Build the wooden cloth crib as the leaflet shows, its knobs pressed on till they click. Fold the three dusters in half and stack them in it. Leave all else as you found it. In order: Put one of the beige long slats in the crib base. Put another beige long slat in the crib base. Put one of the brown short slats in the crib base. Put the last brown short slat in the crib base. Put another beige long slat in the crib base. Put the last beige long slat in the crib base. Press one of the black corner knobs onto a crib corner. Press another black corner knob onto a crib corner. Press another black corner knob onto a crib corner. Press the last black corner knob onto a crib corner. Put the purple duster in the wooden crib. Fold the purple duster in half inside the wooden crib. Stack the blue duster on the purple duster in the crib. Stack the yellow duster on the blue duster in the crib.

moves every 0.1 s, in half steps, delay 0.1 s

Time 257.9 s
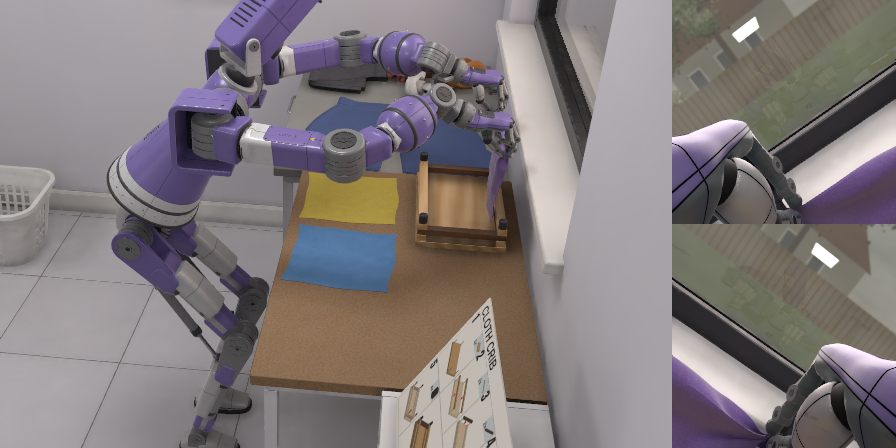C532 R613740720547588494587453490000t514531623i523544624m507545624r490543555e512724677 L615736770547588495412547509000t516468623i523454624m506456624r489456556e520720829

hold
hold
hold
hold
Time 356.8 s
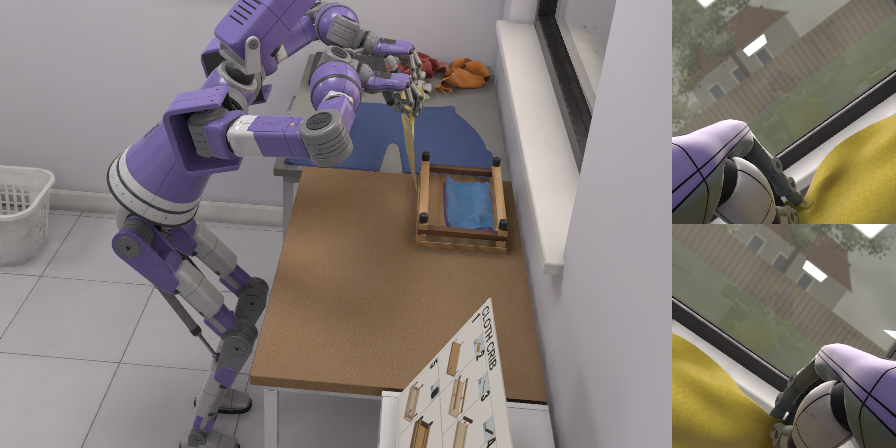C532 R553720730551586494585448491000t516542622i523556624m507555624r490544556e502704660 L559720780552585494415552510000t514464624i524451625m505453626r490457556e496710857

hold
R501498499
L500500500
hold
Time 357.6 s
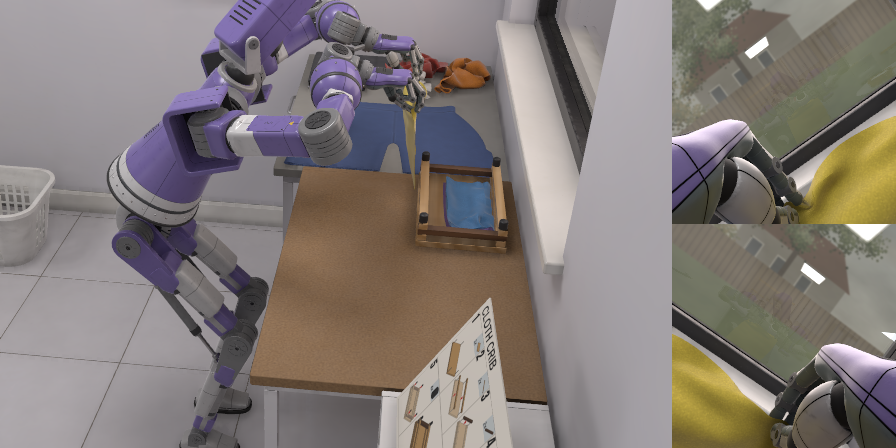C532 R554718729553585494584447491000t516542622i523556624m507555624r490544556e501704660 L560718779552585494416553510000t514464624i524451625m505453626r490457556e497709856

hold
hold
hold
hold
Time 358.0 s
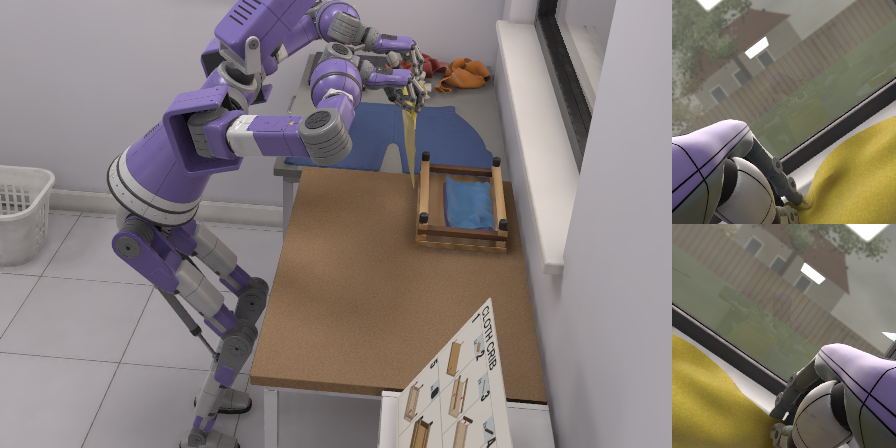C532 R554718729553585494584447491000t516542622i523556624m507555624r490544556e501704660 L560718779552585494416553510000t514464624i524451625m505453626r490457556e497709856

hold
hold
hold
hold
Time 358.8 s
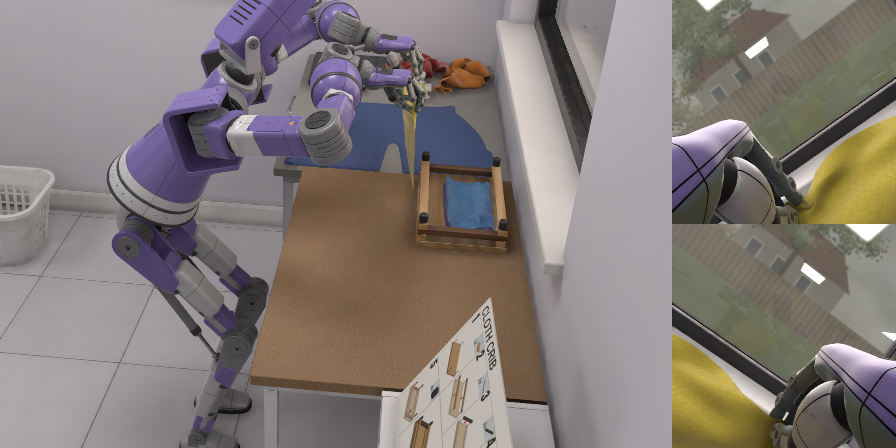C532 R554718729553585494584447491000t516542622i523556624m507555624r490544556e501704660 L560718779552585494416553510000t514464624i524451625m505453626r490457556e497709856

hold
R506498500 L506498500
R510496498 L510496498499500499500
R517494497 L517494497
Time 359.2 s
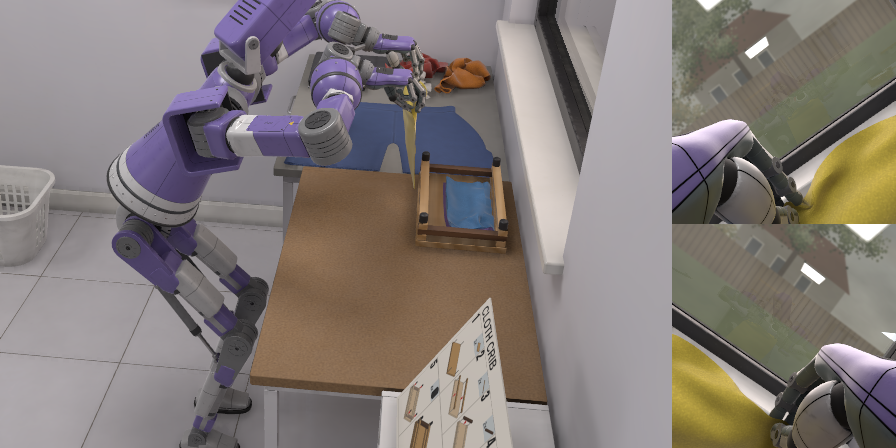C532 R555718729553585494584447491000t516542622i523556624m507555624r490544556e501704660 L560718779553585494416553510000t514464624i524451625m505453626r490457556e497709856

R521494495500500497500 L521494495
R528492494 L528492494500500497500
R534492494 L534490494
R541490492500500497500 L541492492
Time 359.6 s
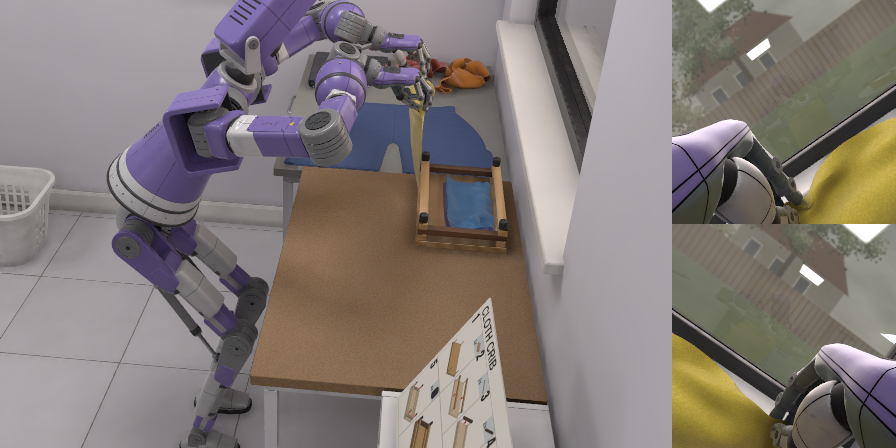C532 R560716728553584494584446491000t516542622i523556624m507555624r490544556e501704660 L565716778554584494416554510000t514464624i524451625m505453626r490457556e499709855

R547492492 L547492492
R552496492 L554494493500500497500
R559498493 L559496493
R562498493 L562498493
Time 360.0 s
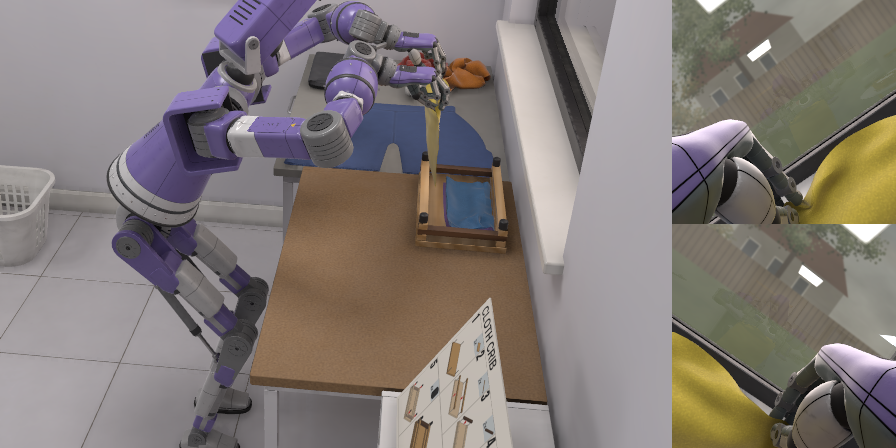C532 R570715727554584494583446491000t516542622i523556624m507555624r490544556e502705661 L575715777554584494417555510000t514464624i524451625m505453626r490457556e503709851

R563500492 L562500490
R563500492 L563502492
R563502492e509502517 L563504492
R561506492 L561506495500500500500e519500474
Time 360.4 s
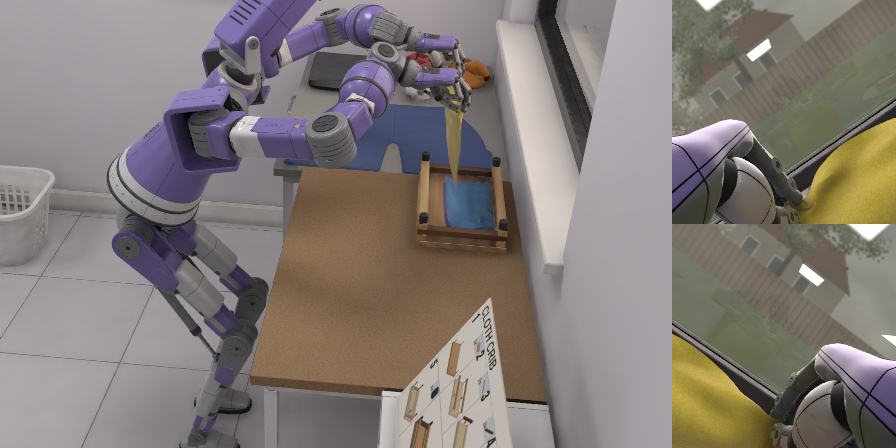C532 R583715725554584494583446491000t516542622i523556624m507555624r490544556e504707663 L588715775554584494417555510000t514464624i524451625m505453626r490457556e508710846

R559510493500500500500 L559508493499500501500e519494471
R561510495501500501500 L559506493499500501500
R559520493 L561520492
R561516495501498501500 L562518493501500501500
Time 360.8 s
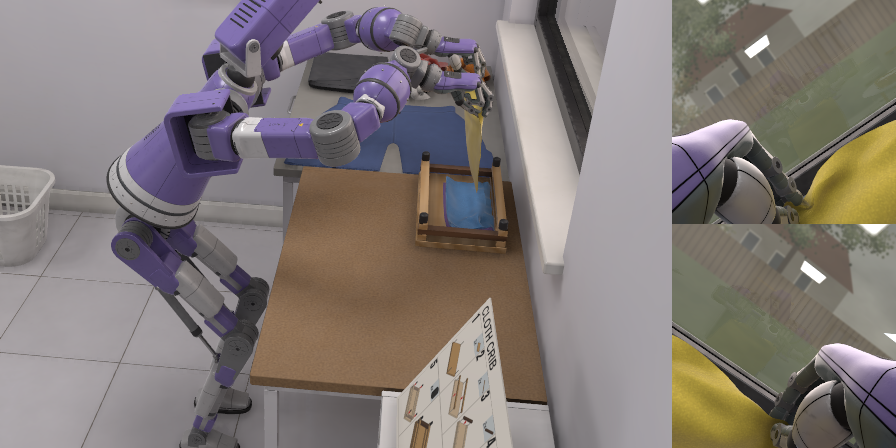C532 R595717724553585494584447490000t516542622i523556624m507555624r490544556e507708668 L601717774553585494416553509000t514464624i524451625m505453626r490457556e512710840

R559516493 L559518493
R554518493500500503500 L552518495501500501500
R547520495 L547520495
R534522496 L534520496499500501500
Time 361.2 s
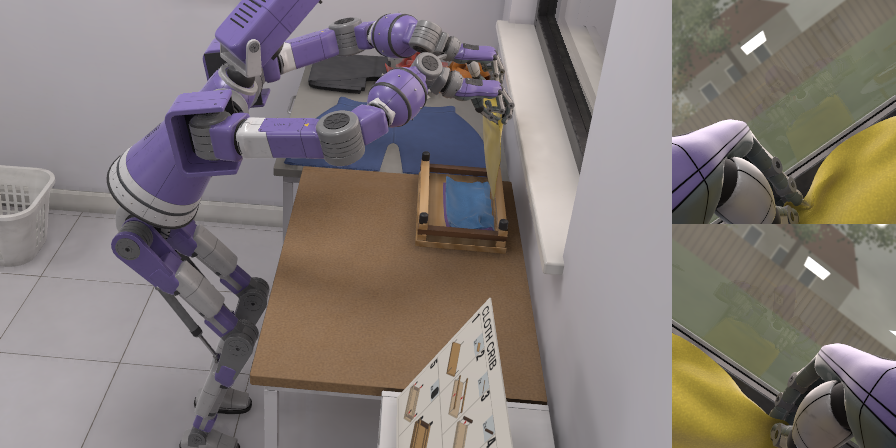C532 R607721722551586494585449491000t516542622i523556624m507555624r490544556e510711673 L612721772552585494415552510000t514464624i524451625m505453626r490457556e517712833

R521526498500500500500 L521524498499500501500
R510526498e503506503 L511526500e504506496
R506522500501500501500 L507524498501500501500e501502499
R504518498 L504518498
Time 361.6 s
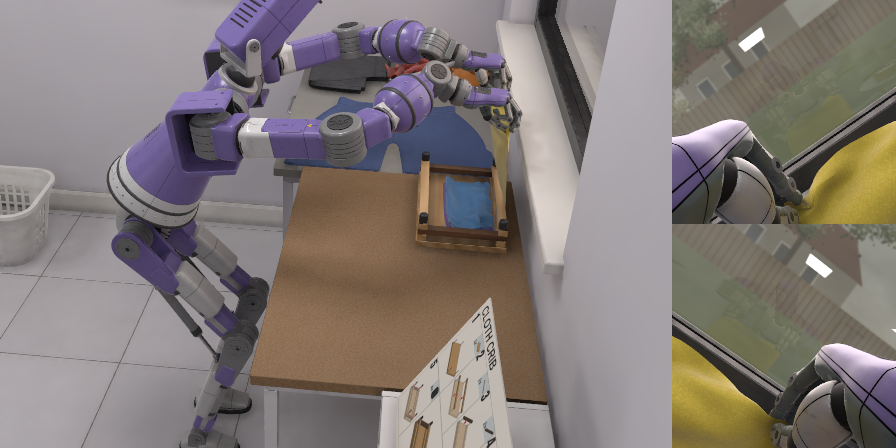C532 R611726722551586494585449491000t516542622i523556624m507555624r490544556e511713676 L617726772551586494415551510000t514464624i524451625m505453626r490457556e519714829

R504516498 L501514499
L501506501
hold
L500500500
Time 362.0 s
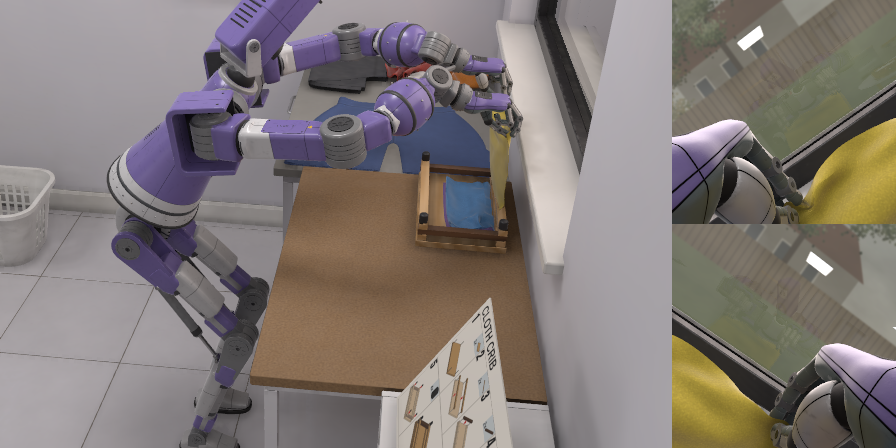C532 R611728722550586495586449490000t516542622i523556624m507555624r490544556e511714676 L617728772550586495414551510000t514464624i524451625m505453626r490457556e519715829

R500500500499500501500
hold
hold
hold
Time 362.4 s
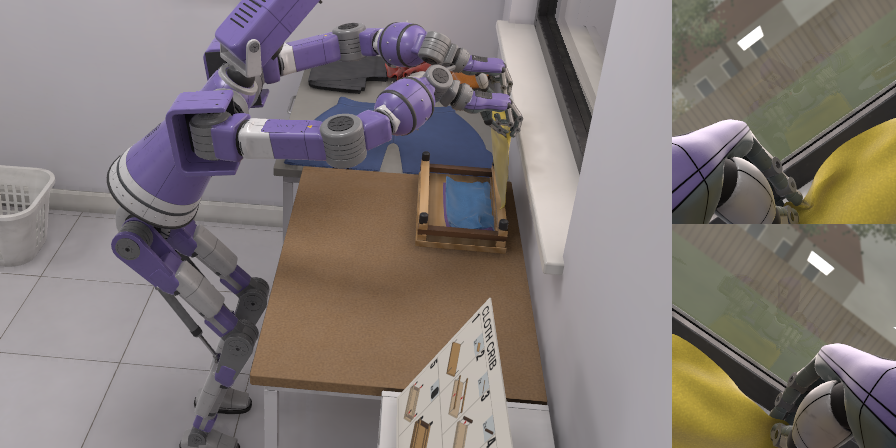C532 R611728722550587494586450491000t516542622i523556624m507555624r490544556e511714677 L617728772550586495414551510000t514464624i524451625m505453626r490457556e519715829

hold
hold
hold
hold
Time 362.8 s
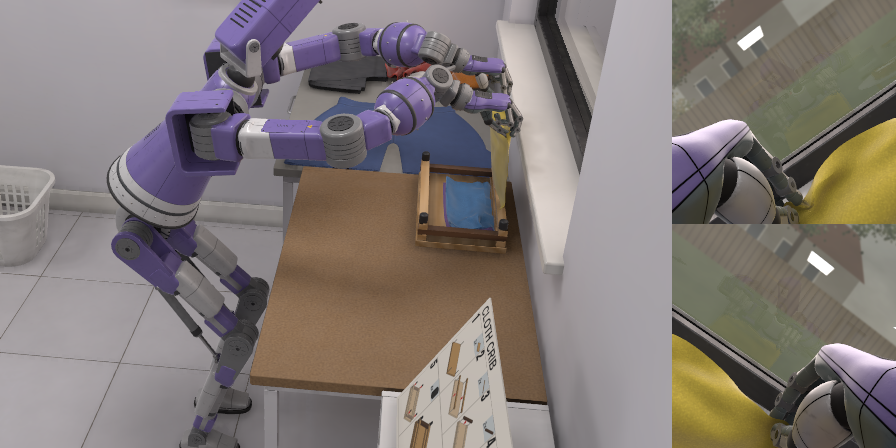C532 R611728722550587494586450491000t516542622i523556624m507555624r490544556e511714677 L617728772550586495414551510000t514464624i524451625m505453626r490457556e519715829

hold
hold
hold
hold
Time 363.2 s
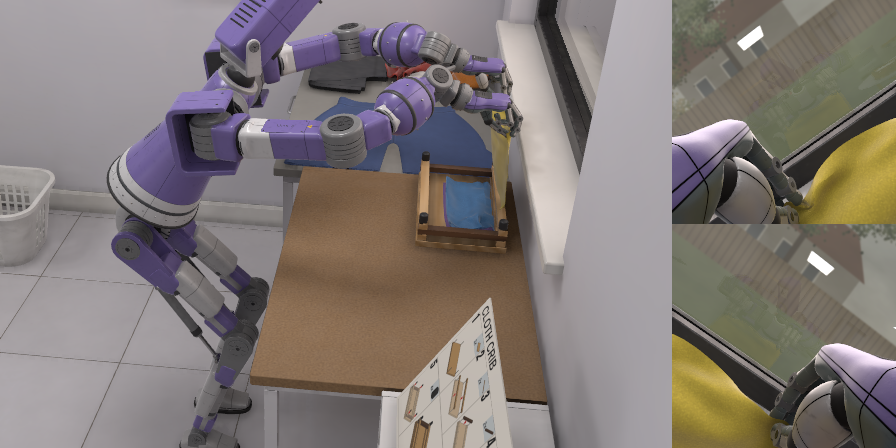C532 R611728722550587494586450491000t516542622i523556624m507555624r490544556e511714677 L617728772550586495414551510000t514464624i524451625m505453626r490457556e519715829

hold
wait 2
R496498502 L497504500499500501500
R493496502 L494508500
R490492502 L490512502
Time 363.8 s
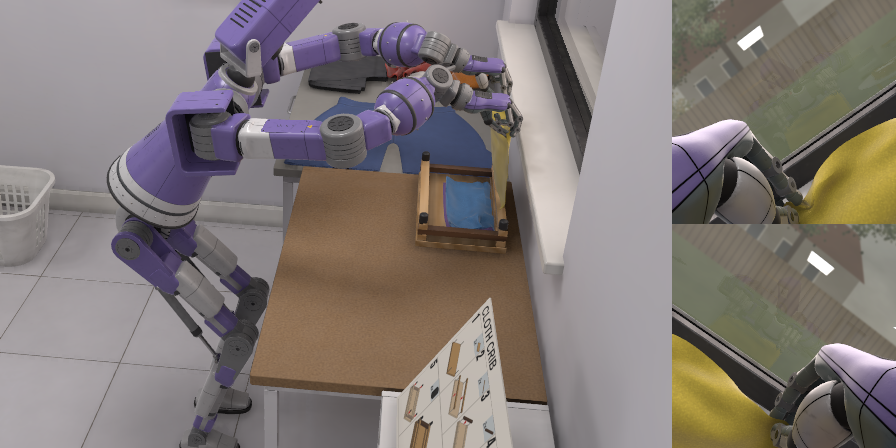C532 R611728722550587494586450491000t516542622i523556624m507555624r490544556e511714676 L617728772550586494414550510000t514464624i524451625m505453626r490457556e519715829

R489488500 L489512503501500501500
R487488502 L487516502500500503500
R487488502 L487516502500500503500
R490490502 L490514502500500503500
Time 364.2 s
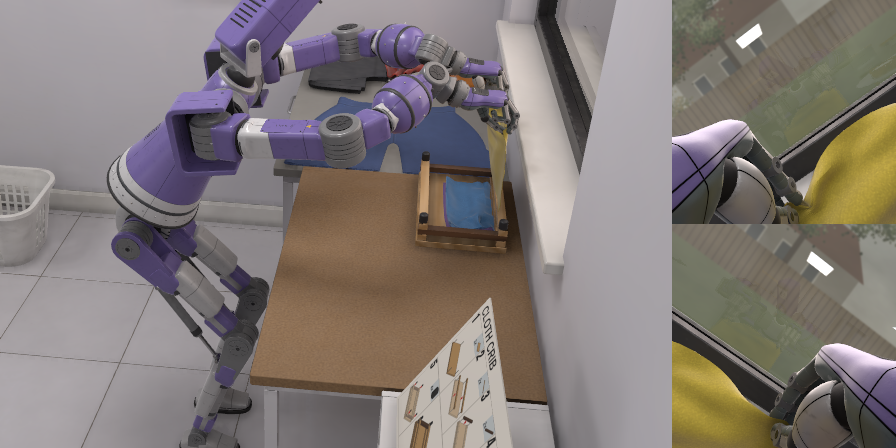C532 R609726722550587494586450491000t516542622i523556624m507555624r490544556e511713675 L615731772549587494414549510000t514464624i524451625m505453626r490457556e518716831

R492492500 L493508502
R494496500
hold
hold
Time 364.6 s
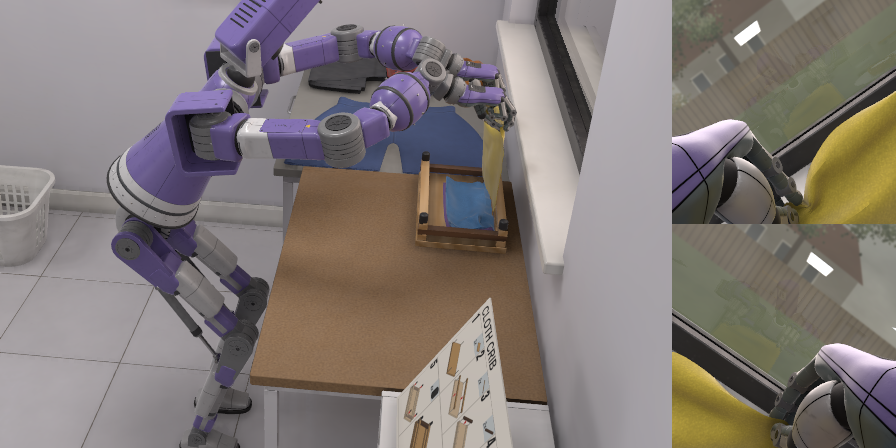C532 R607725723550587494586450491000t516542622i523556624m507555624r490544556e510713674 L613733772548588494413548510000t514464624i524451625m505453626r490457556e518717832

hold
hold
hold
hold
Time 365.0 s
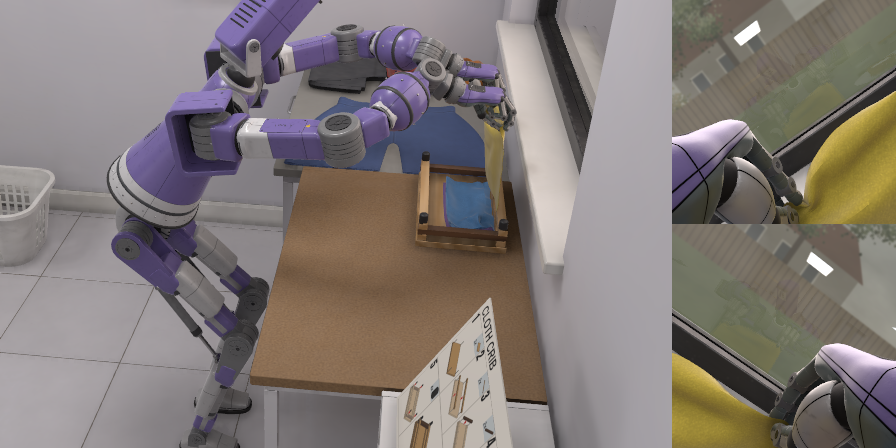C532 R607725723550587494586450491000t516542622i523556624m507555624r490544556e510712674 L613733772548588494413548510000t514464624i524451625m505453626r490457556e518717832

hold
hold
hold
hold
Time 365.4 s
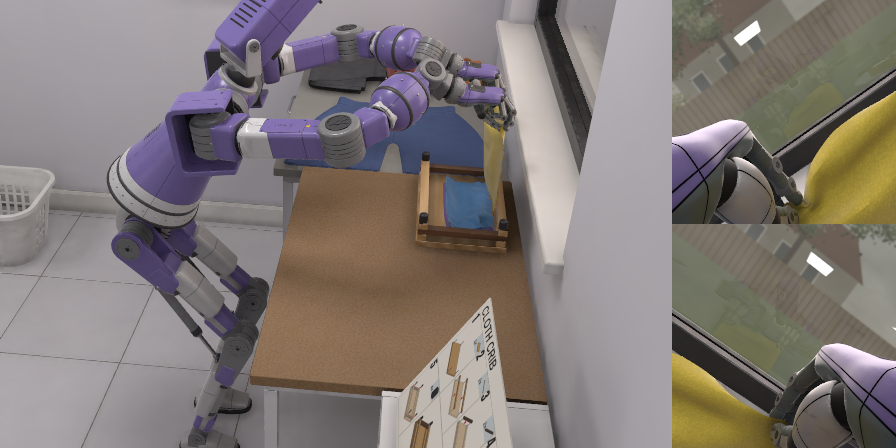C532 R607725723550587494586450491000t516542622i523556624m507555624r490544556e510712674 L613733772548588494413548510000t514464624i524451625m505453626r490457556e518717832

hold
hold
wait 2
R499502499 L500502497
R496504496 L500504494
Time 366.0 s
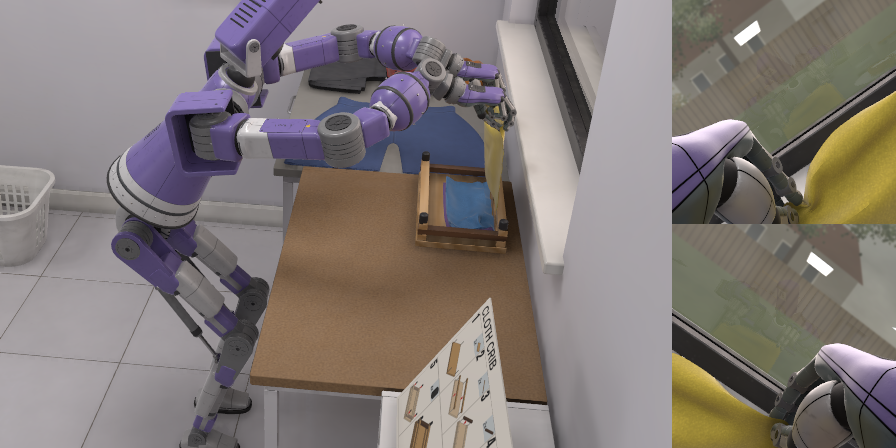C532 R607725723550587494586450491000t516542622i523556624m507555624r490544556e510712674 L613733772548588494413548510000t514464624i524451625m505453626r490457556e518717832

R493506493 L500508492
R489506492503500500500 L501510490
R487508490 L501514487
R487512488 L501516487
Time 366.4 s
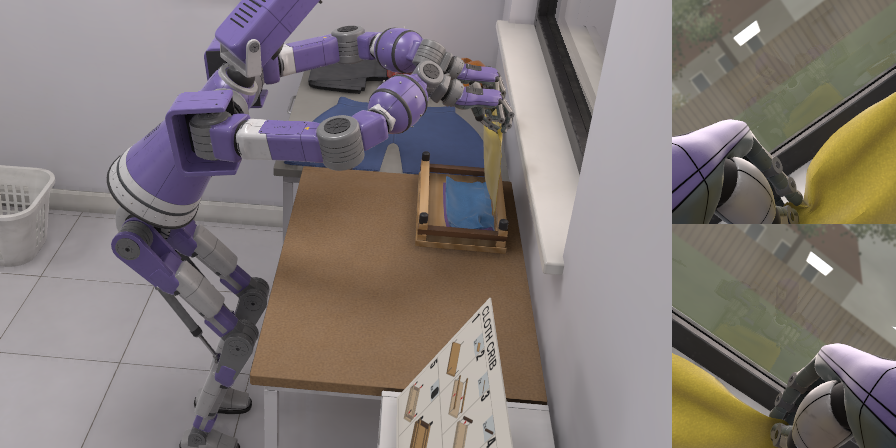C532 R605726721550587495586450490000t516542622i523556624m507555624r490544556e510713672 L613734771548588494413548510000t514464624i524451625m505453626r490457556e518717831

R490518490500500503500 L501520490
R493520493 L501520496501498501500
R497522497499500504500 L499522499
R499524499499500504500 L499524499500500503500
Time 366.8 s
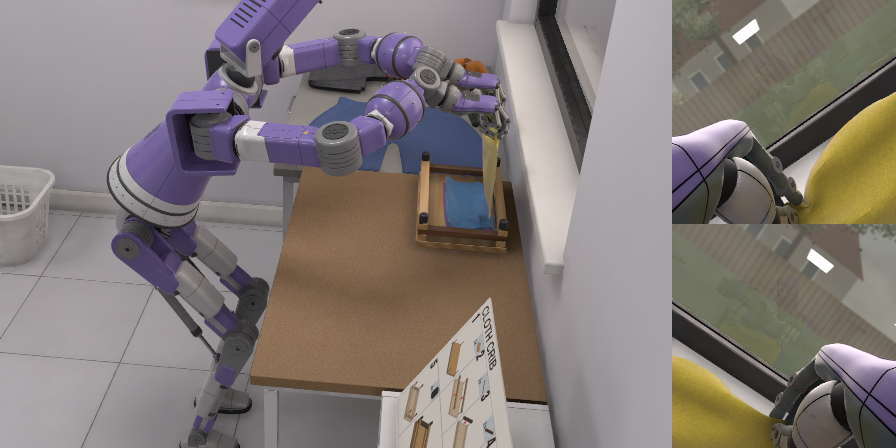C532 R603729719549587495587451490000t516542622i523556624m507555624r490544556e509715669 L613738769548588495413548509000t514464624i524451625m505453626r490457556e519719830

R497524500502500504500e498504496 L497524500
R493522502502500504500e497502494 L494522500e497502506
R489518500 L490518502501500501500e497500506
R486516500500500503500 L487514502500500503500
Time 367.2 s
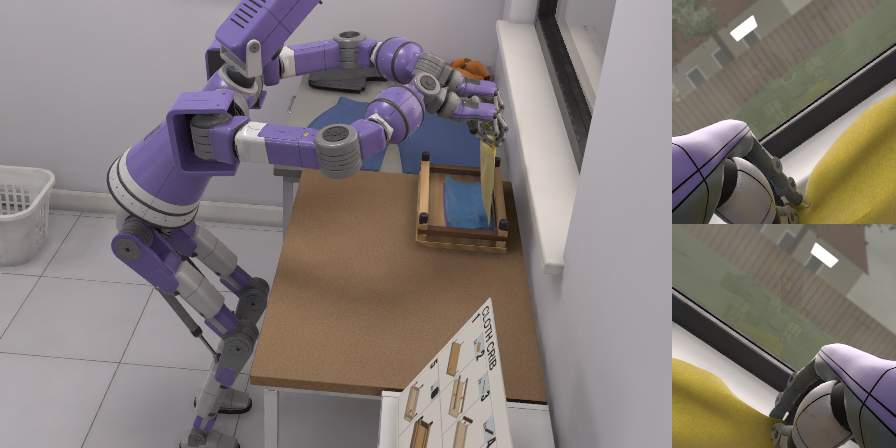C532 R602734720546589495588454490000t516542622i523556624m507555624r490544556e508716669 L612743769547588495412547510000t514464624i524451625m505453626r490457556e519721830

R484522502500500506500 L484520502500500506500
R484518502 L484518502
R483516503500500503500 L483516503502500504500
R483516500500500503500 L483516503502500504500
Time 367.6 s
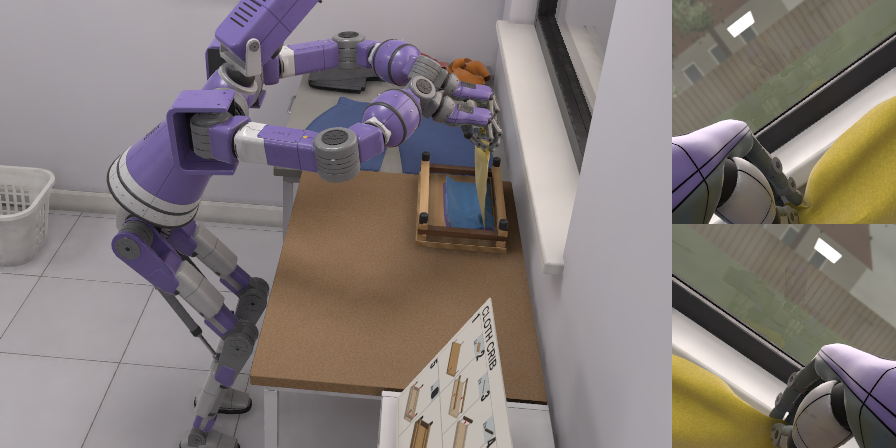C532 R599738720544590495589456490000t516542622i523556624m507555624r490544556e508718667 L609747769544590495411545510000t514464624i524451625m505453626r490457556e518722832

R484514502502500504500 L484512502
R487514502 L487512502500500503500
R492510503 L492508500
R494508500 L494508500
